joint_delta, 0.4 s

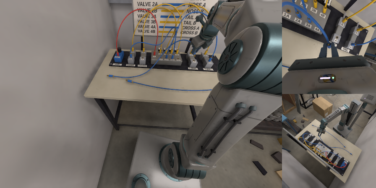R joints -10 11 -15 87 6 55 -45, 622 -21 153, 45 0 -89, 56 -78 29, 13. Torso joints 249. Base. Camera -4 168 453, 59 14 -79, 24 -97 0

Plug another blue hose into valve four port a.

R465504511530543380644487 B500500500
